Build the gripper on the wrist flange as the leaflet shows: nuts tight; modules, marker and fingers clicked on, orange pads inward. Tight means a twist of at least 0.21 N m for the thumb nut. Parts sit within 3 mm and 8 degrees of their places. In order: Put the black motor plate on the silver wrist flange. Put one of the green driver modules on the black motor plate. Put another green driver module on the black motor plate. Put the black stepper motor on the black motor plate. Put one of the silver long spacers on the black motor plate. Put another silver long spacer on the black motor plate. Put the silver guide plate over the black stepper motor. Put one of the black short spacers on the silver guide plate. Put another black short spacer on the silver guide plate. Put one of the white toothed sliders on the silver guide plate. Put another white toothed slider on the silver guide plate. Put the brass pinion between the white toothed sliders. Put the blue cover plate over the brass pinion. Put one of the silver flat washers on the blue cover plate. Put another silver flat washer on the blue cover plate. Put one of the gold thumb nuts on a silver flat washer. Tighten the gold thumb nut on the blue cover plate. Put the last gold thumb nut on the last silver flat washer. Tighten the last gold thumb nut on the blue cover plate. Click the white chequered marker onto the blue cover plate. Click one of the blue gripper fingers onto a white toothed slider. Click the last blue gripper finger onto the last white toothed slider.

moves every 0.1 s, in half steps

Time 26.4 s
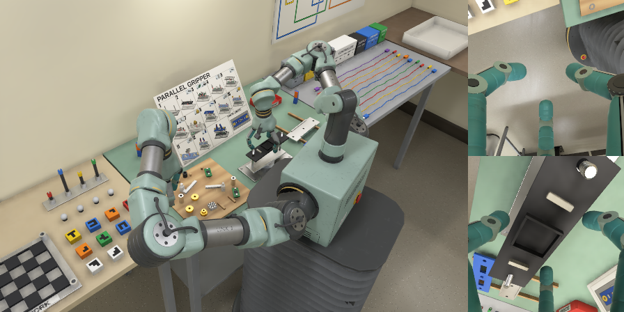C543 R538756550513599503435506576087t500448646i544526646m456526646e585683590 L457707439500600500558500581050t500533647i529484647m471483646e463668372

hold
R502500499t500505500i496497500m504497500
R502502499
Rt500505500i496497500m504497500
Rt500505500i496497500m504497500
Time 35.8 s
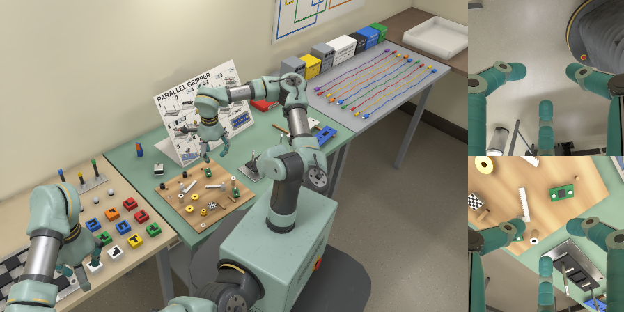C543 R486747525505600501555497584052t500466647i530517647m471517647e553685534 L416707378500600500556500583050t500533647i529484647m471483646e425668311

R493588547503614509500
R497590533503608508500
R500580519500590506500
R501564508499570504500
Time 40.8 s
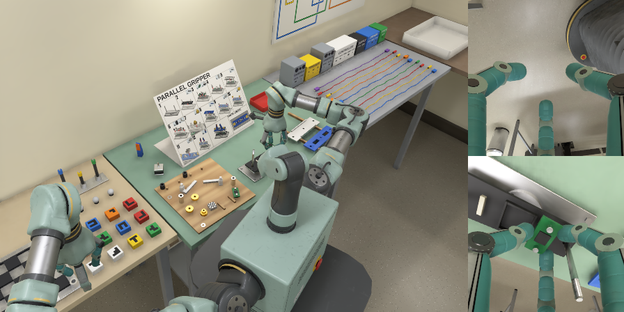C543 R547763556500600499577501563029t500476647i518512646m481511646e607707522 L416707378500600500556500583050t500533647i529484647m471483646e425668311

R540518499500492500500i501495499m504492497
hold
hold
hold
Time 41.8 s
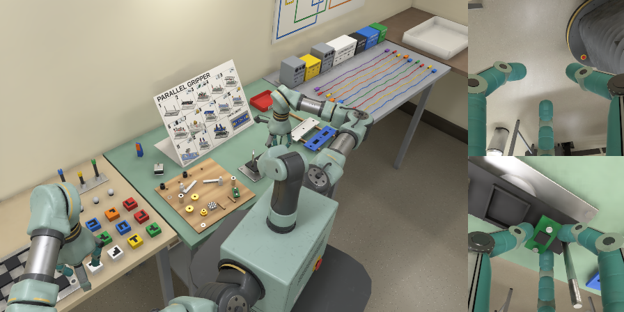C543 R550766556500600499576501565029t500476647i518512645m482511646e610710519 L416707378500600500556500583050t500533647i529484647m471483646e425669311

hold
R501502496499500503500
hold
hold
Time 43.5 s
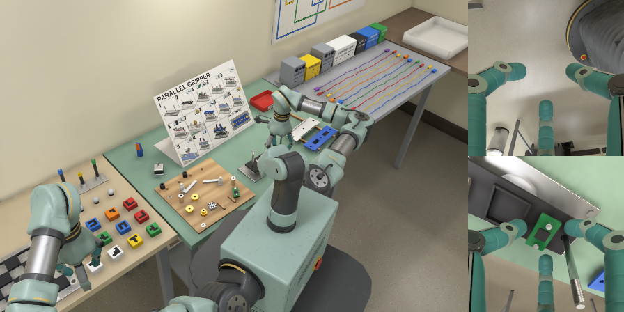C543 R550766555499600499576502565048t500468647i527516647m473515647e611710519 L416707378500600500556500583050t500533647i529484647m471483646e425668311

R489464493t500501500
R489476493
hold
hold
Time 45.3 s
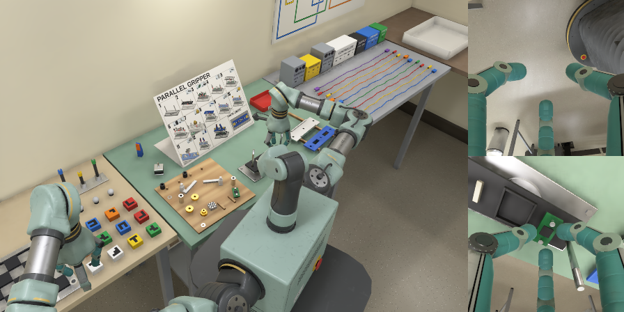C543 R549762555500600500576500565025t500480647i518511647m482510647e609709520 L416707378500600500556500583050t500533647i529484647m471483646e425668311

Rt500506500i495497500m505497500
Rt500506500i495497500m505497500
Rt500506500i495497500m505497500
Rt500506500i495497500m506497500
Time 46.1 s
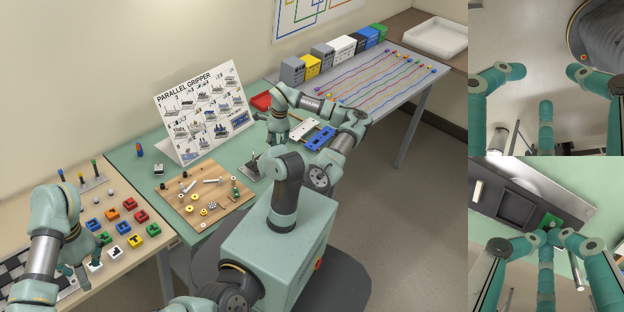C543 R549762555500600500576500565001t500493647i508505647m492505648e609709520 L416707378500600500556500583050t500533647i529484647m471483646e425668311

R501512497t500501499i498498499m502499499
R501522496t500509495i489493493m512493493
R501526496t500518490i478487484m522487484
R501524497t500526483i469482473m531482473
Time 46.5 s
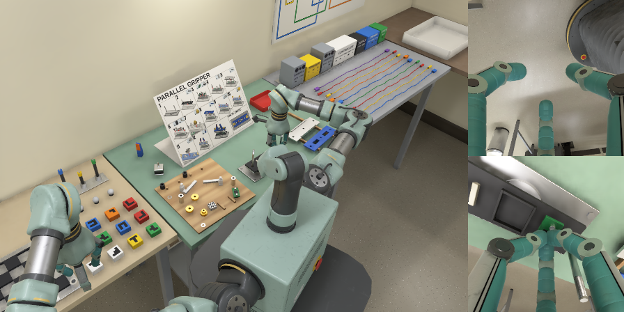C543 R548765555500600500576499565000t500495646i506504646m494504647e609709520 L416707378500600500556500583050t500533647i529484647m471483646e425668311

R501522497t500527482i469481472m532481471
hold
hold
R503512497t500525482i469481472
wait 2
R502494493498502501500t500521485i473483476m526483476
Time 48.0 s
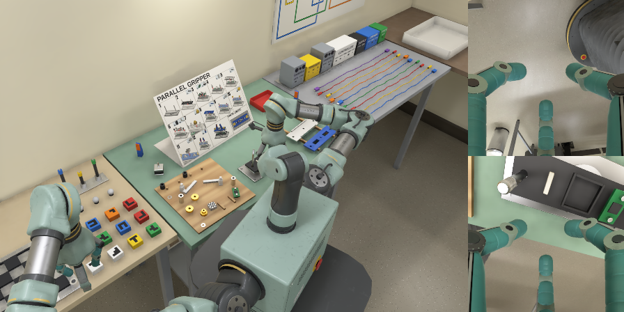C543 R541758530500600501588499547048t500468647i527516646m473516646e610708520 L416707378500600500556500583050t500533647i529484647m471483646e425668311

R392498366497538499500e386438567
R379502389497536499500e356424573
R376506410498534501500
R387516431498530501500
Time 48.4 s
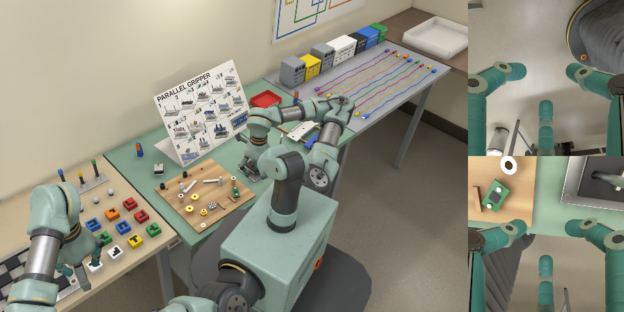C543 R524759512501600501595499530048t500468647i528516647m472516646e591699530 L416707378500600500556500583050t500533647i529484647m471483646e424668311

R406526448499526503500
R433536464499520503500
R459540478499514503500
R479530488
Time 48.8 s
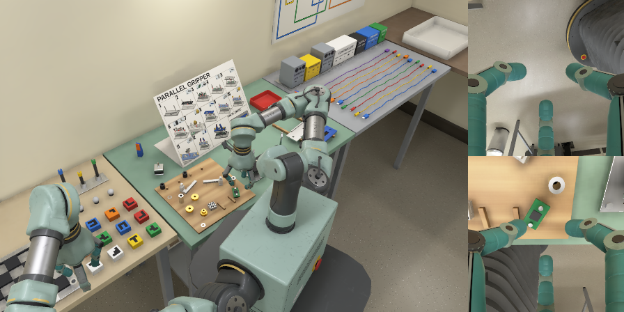C543 R513763505501600501598499519048t500468647i528516647m472516646e575695534 L416707378500600500556500583050t500533647i529484647m471483646e425668311

R492518494498506501500
hold
hold
hold
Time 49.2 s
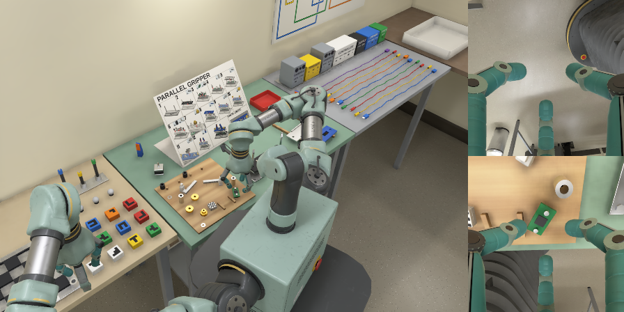C543 R511766504501600500599499516048t500468647i528516647m472516646e573696535 L416707378500600500556500583050t500533647i529484647m471483646e425669311

hold
R503512501501500502500
R503526503
R505542502
R504548501
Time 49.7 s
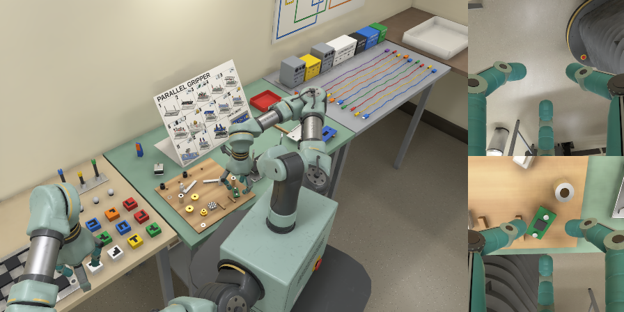C543 R511769505500600500599500516048t500468647i528516647m472516646e573697535 L416707378500600500556500583050t500533647i529484647m471483646e425669311

R503544501
R502536499
R502522499
hold
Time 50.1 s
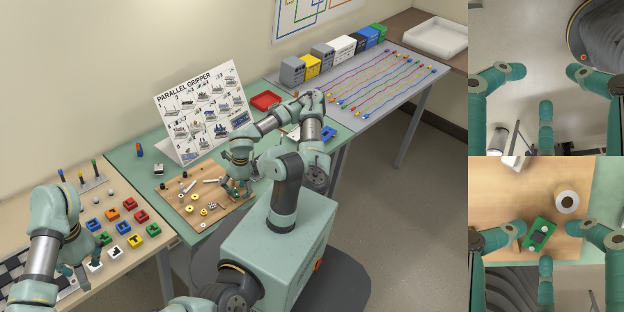C543 R511775505500600500599500516048t500468647i528516647m472516646e572700535 L416707378500600500556500583050t500533647i529484647m471483646e425669311

hold
R501500497
hold
hold
Rt500504500i496498500m503498500
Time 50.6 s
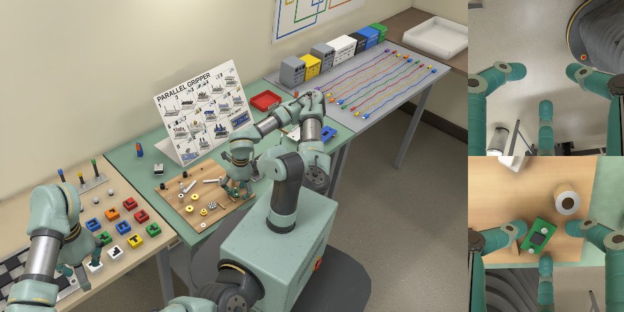C543 R511776505500600500599500516048t500468647i528516647m472516646e572700535 L416707378500600500556500583050t500533647i529484647m471483646e425669311

Rt500505500i496497500m504498500
Rt500505500i496497500
R502498499t500505500i496497500m504498500
Rt500505500i496498500m504498500
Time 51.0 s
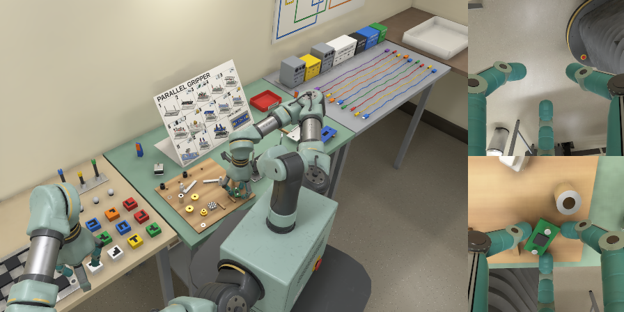C543 R511776505500600500599500516037t500474647i523513647m477513646e572700535 L416707378500600500556500583050t500533647i529484647m471483646e425669311

Rt500505500i496498500m504498500
Rt500500499i495498500m499500500
Rt500503499i497498499m503498499
Rt500506498i493495497m507495497
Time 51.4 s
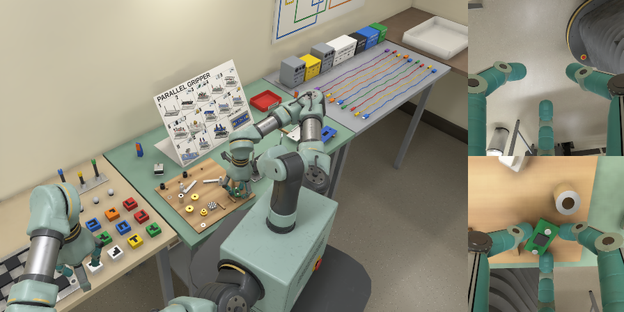C543 R511776505500600500599500516033t500475647i520512647m478513646e572700535 L416707378500600500556500583050t500533647i529484647m471483646e425669311

Rt500508497m509494496
Rt500508497i494495497m508494497
Rt500509497m504495498
Rt500508497
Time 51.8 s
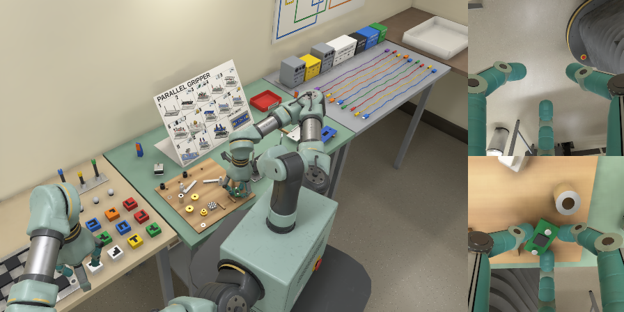C543 R511776505500600500599500516029t500476646i518512646m482512645e572700535 L416707378500600500556500583050t500533647i529484647m471483646e425669311

R502494499i496494497
R502476499
R502450499501504502500
R500414500501530502500
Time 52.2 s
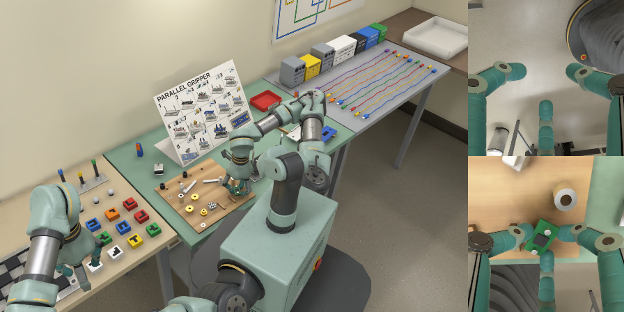C543 R511773505500600500599500515029t500476646i518511645m482512645e573700535 L416707378500600500556500583050t500533647i529484647m471483646e425669311

R501386504500562500500i497494498m503494498
R500364513500594500500
R502356523500612500500e516450490
R502358542500622500500
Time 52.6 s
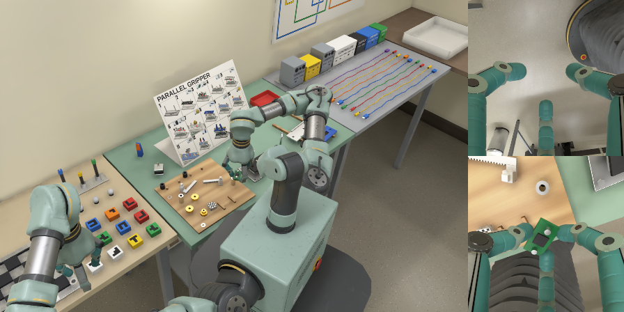C543 R511754507499600500596501471029t500476647i518511645m481512645e576694534 L416707378500600500556500583050t500533647i529484647m471483646e425668311

R503368564500626500500
R505400594499626498500m502494498
R509432618499626498500
R526464631499626498500
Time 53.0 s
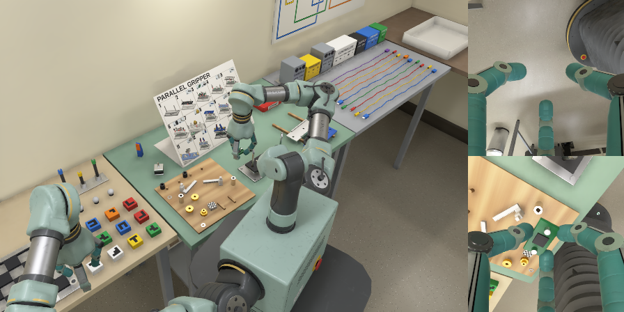C543 R511739521500600500558500419029t500476647i518511645m481511645e579690532 L416707378500600500556500583050t500533647i529484647m471483646e425668311

R548486632500626500500i498494499m502494499
R579508606500626500500
R602530575502626499500
R597566543502626499500
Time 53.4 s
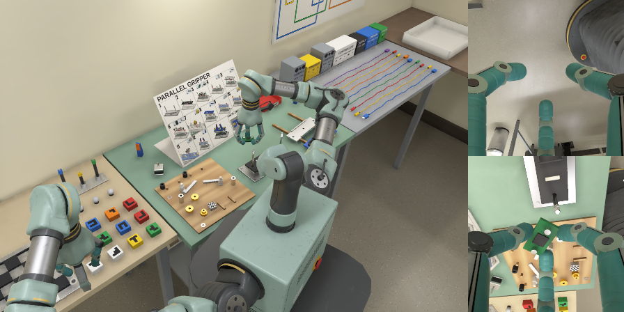C543 R522740537500600500496500400029t500476647i518511646m481511646e588695530 L416707378500600500556500583050t500533647i529484647m471483646e425668311

R577600520502626499500
R549618508502618499500
R528618503500606500500
R515600499500584500500
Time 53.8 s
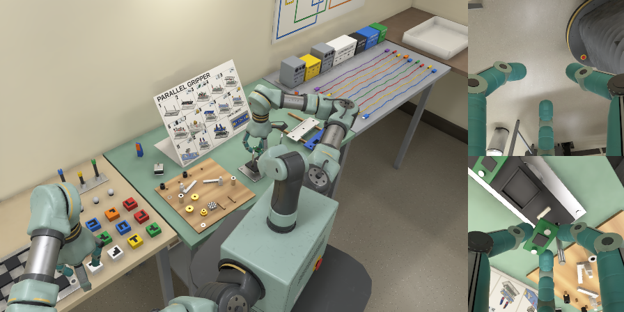C543 R529757539500600500441500419029t500476647i518511646m481511646e598703527 L416707378500600500556500583050t500533647i529484647m471483646e425668311

R508576497500562500500
R505548496500540500500
R503524497
hold
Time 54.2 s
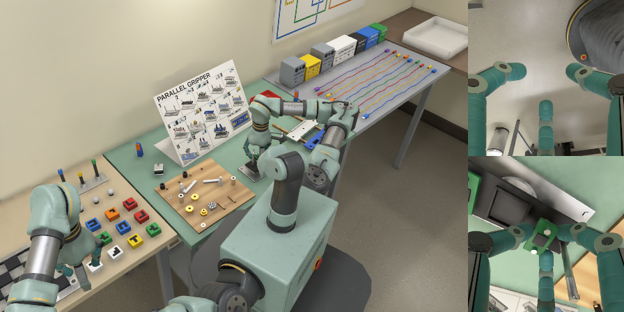C543 R530765539500600500425500434029t500476647i518511646m481511646e599704526 L416707378500600500556500583050t500533647i529484647m471483646e424668311

hold
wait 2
R499508498504500501500
R499516496
R499518496504500501500
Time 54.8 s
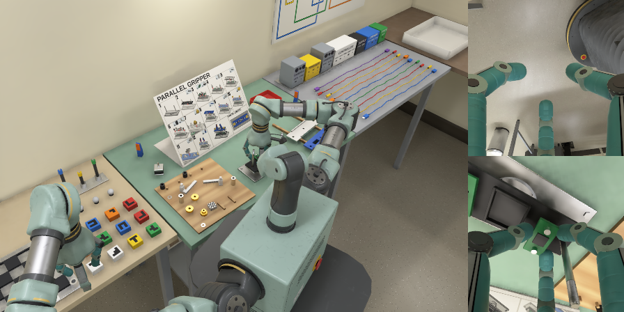C543 R530766539500600501424501435029t500476647i518511646m481511646e599705526 L416707378500600500556500583050t500533647i529484647m471483646e424668311

hold
hold
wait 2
Rt500505498i499497499m501497499
Rt500501500i500501500m501500500
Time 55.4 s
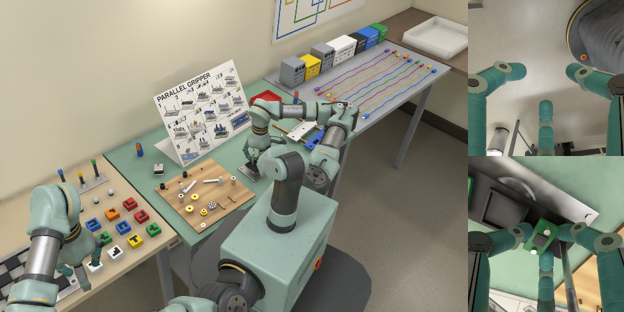C543 R530768539500600502424501435030t500475647i518511646m481511646e599705526 L416707378500600500556500583050t500533647i529484647m471483646e424668311

Rt500499500i501501500m499501500
Rt500497500i503501500m497501500
Rt500496500i504501500m496502500
Rt500494499i507503500m493503500
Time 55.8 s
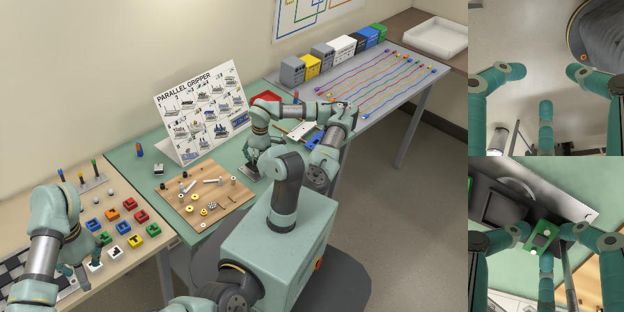C543 R530768539500600502424501435036t500472647i521513646m478513646e599705526 L416707378500600500556500583050t500533647i529484647m471483646e424668311

Rt500497500
Rt500497500m496502501
Ri503501501
hold
R502488499
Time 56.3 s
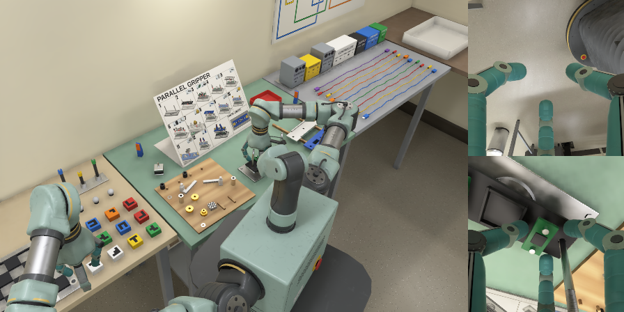C543 R530768539500600502424501435045t500470646i527515647m473516647e599705526 L416707378500600500556500583050t500533647i529484647m471483646e425668311

R502472499498500501500t500498501
R505460502496500501500
R510460505
R511470507t500501500
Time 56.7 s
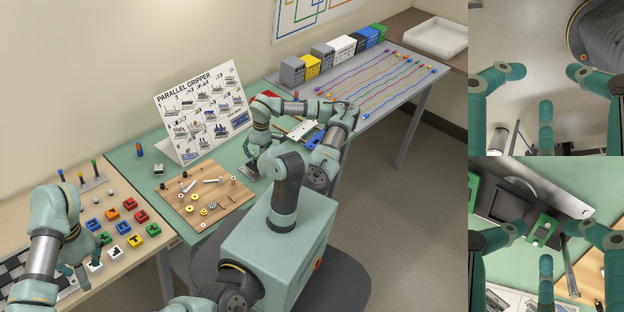C543 R530763539500600500424500435047t500468647i527515647m473516647e600705526 L416707378500600500556500583050t500533647i529484647m471483646e424668311

hold
hold
hold
hold
Rt500505500i496498500m504497500
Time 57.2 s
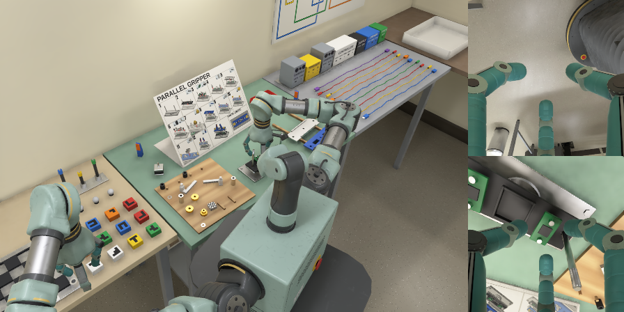C543 R531762540500600500424500435046t500469647i527515647m473516647e600704526 L416707378500600500556500583050t500533647i529484647m471483646e424668311

Rt500506500i495497500m505497500
Rt500506500i495497500
Rt500506500i495497500m505497500
Rt500506500i495497500m505497500
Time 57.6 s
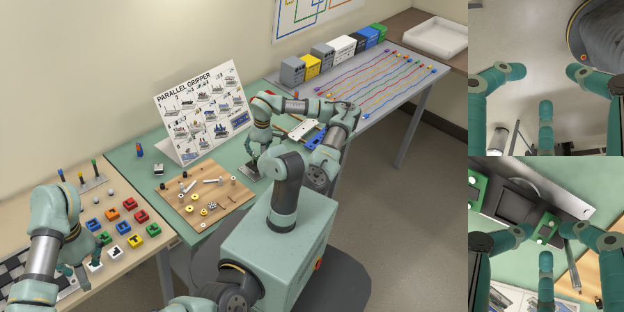C543 R531762540500600500424500435032t500477647i521512647m479512647e600704526 L416707378500600500556500583050t500533647i529484647m471483646e424668311

Rt500506500i495497500m505497500
Rt500506500i495497500m505497500
Rt500506500i495497500m505497500
Rt500506500i495497500m505497500
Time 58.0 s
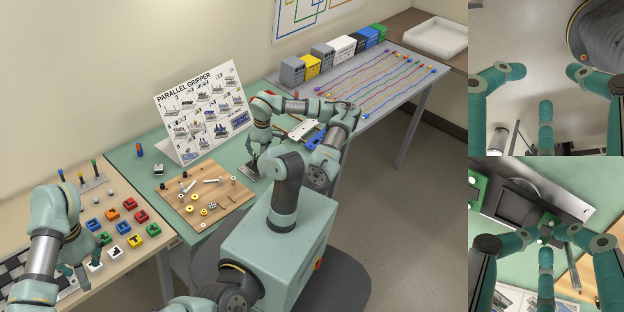C543 R531762540500600500424500435018t500484647i516509647m485509647e600704526 L416707378500600500556500583050t500533647i529484647m471483646e424668311

Rt500506500i494497500m505497500
Rt500506500i494497500m505497500
Rt500506499i494497499m505497499
Rt500506499i494497499m505497499
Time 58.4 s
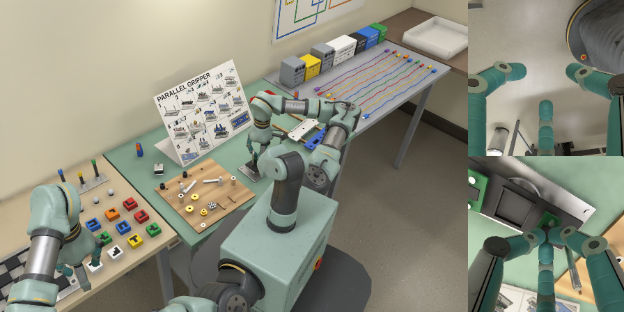C543 R531762540500600500424500435004t500491647i509505647m490506647e600704526 L416707378500600500556500583050t500533647i529484647m471483646e424668311

Rt500506500i495497500m505497500
R501498497t500504500i495497500m504497500
R501508497m505497500
R501518497t500509496i489493494m510494494
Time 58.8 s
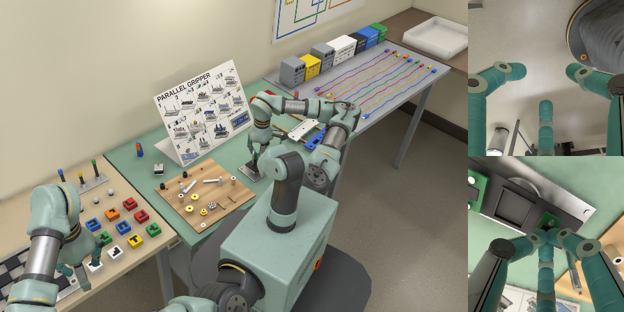C543 R531763540500600500424500435000t500493648i507504648m493504648e600704526 L416707378500600500556500583050t500533647i529484647m471483646e424668311

R502526499t500515491i481489487m518489487
R502526499t500519488i477486482m523487482
R502522499t500523484i472483476m527484477
R503522501t500527481i468481470m532481471
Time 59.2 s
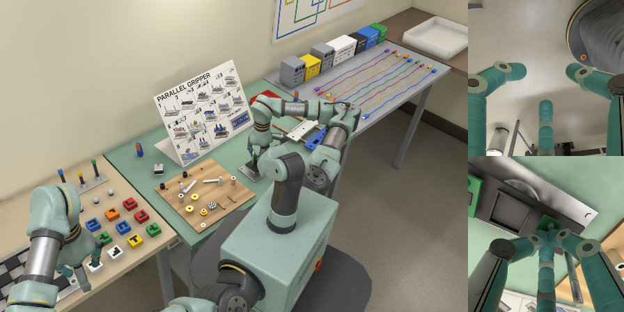C543 R531765540500600500424500435000t500495647i505504647m495504647e600705526 L416707378500600500556500583050t500533647i529484647m471483646e424668311

hold
hold
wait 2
R498494501500496500500t500522485i472483476m527484476
R489476498500492500500t500502494i492495490m508495490
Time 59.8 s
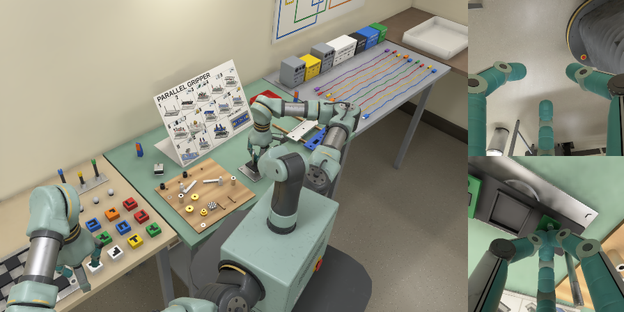C543 R531765540500600500424500435000t500495647i505504647m495504647e600705526 L416707378500600500556500583050t500533647i529484647m471483646e424668312

R459458487500484500500t500481500i516509499m484509499
R427444472500474500500t500471500i525514500m477513500
R388450456500464500500m477514502
R357464448500458500500m484509502
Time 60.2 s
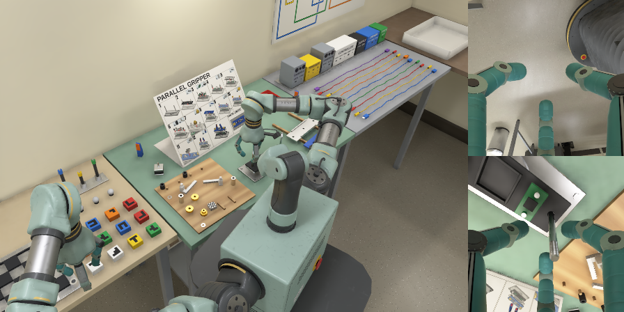C543 R520759536500600500434500425046t500468646i527515646m474515646e593702529 L416707378500600500556500583050t500533647i529484647m471483646e424668311

R336480447500454500500t500495500i507504500m493504501e335460549
R323490453500452500500i502502500e323462540
R319494465501450502500
R314496477501450502500
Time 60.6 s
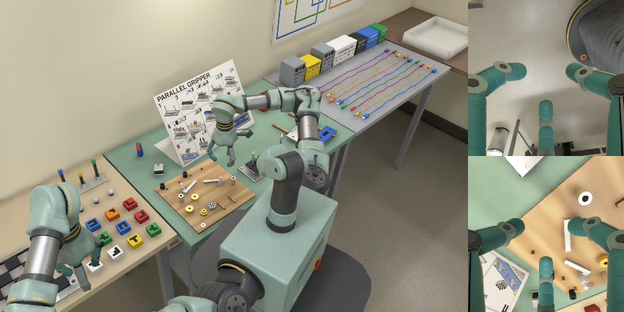C543 R494758530500600500454500411054t500465646i530518646m470517647e568696536 L416707378500600500556500583050t500533647i529484647m471483646e424668311

R315496490501450502500
R314498501501450502500
R314498512501450502500
R316498519501450502500
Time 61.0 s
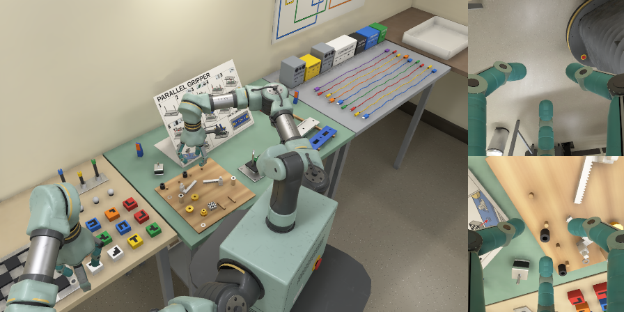C543 R470758530500600500475500403054t500465646i530518646m470517647e540694534 L416707378500600500556500583050t500533647i529484647m471483646e425668311

R326500522501452502500
R338506522501454504500
R361516521503460503500
R388526518503466503500
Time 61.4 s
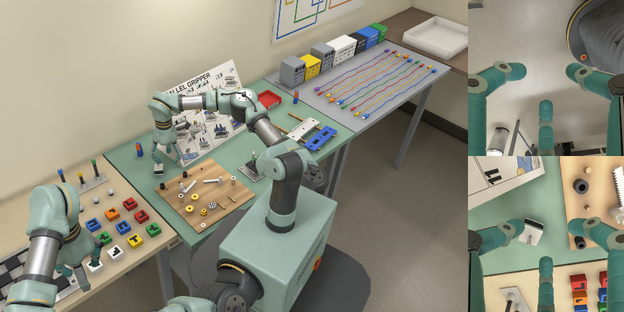C543 R442759533500600500501500400054t500465646i530518646m470517647e515694526 L416707378500600500556500583050t500533647i529484647m471483646e425668311

R422536514503474501500
R453538510501482502500
R477530506
hold
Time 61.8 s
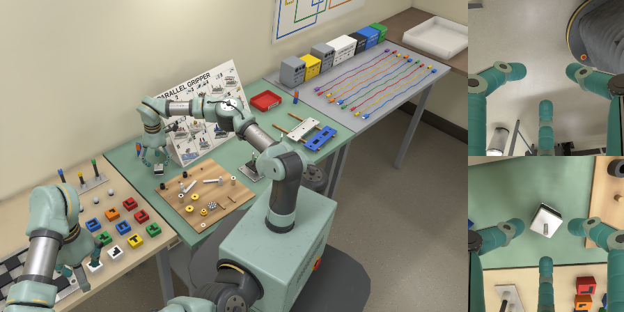C543 R433764534500600500511500401054t500465646i530518646m470517647e503698519 L416707378500600500556500583050t500533647i529484647m471483646e425668311

hold
hold
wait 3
R504498501
R505498502
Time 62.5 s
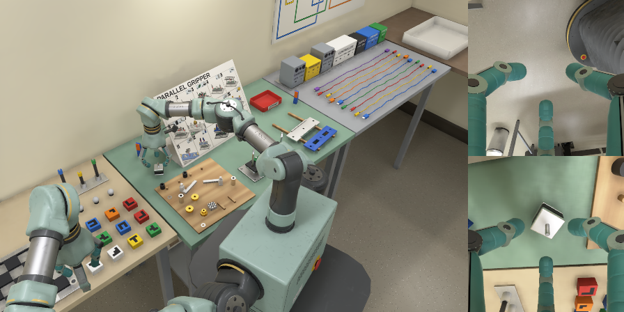C543 R433765534499600500511500401054t500465646i530518646m470517647e503699519 L416707378500600500556500583050t500533647i529484647m471483646e425668311

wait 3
R504498499
hold
hold
R506512498
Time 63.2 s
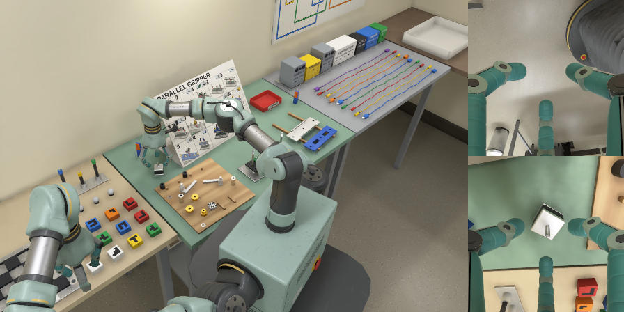C543 R433765535499600500511500401054t500465646i530518646m470517647e503699519 L416707378500600500556500583050t500533647i529484647m471483646e425668311

R508526497
R508542497499498498500
R506548498
R506544498
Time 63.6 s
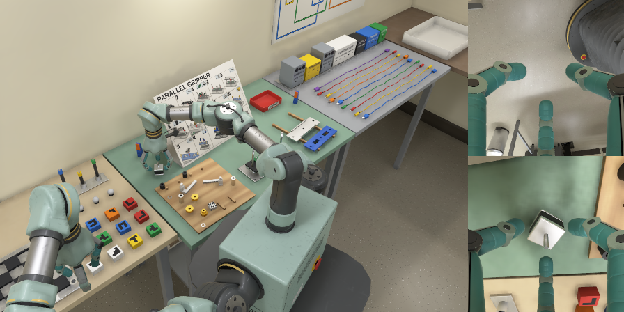C543 R434771534500600500512500401054t500465646i530518646m470517647e503702519 L416707378500600500556500583050t500533647i529484647m471483646e425668311

R504536499
R504522499
hold
hold
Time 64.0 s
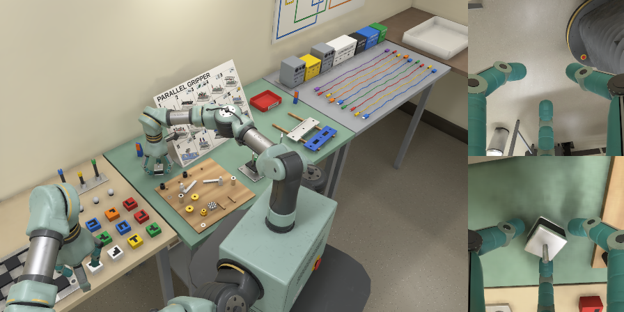C543 R434775534500600500512500401054t500465646i530518646m470517647e502705519 L416707378500600500556500583050t500533647i529484647m471483646e425668311

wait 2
Rt500505500i496497500m505497500
hold
Rt500505500i496497500
Rt500505500i496497500m505497500
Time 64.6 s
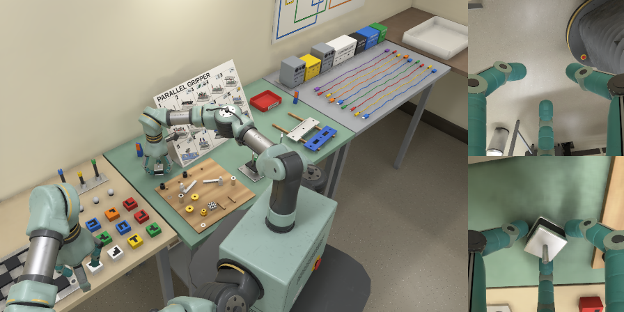C543 R434775534500600500512500401044t500470646i527515646m474515647e502705519 L416707378500600500556500583050t500533647i529484647m471483646e425668311

Rt500505500i496498500m505497500
Rt500505500i496498500
Rt500505500i499500500m500500499
Rt500501500i498499500m503498499
Rt500504498i493496497m509495496
